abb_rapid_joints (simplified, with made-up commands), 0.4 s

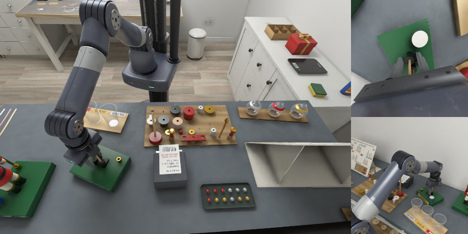R joints -4 59 50 -1 71 101, 663 43 69, 0 -1 -100, -99 11 0, 37. Torso joints 511. Base. Camera 839 378 667, -59 -13 -79, -25 97 3
MoveAbsJ [-4.3,58.7,50.3,-0.5,71.0,100.9], v10, fine, tool0;
g_MoveTo 37.5;
Set_torso [511.4];
Set_base [0.0,0.0,0.0];

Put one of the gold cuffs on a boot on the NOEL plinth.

MoveAbsJ [-5.1,53.5,47.9,-0.5,78.7,99.7], v200, fine, tool0;
